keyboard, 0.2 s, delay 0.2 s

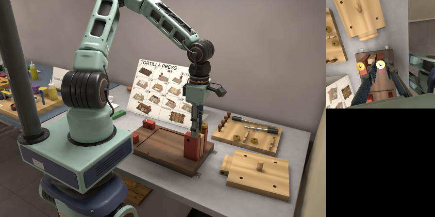R 118 490 797, 1 100 0, -40 0 -92, 28. Base. Camera 1500, 0 45 89, 100 0 0

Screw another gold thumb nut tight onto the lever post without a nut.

> z15
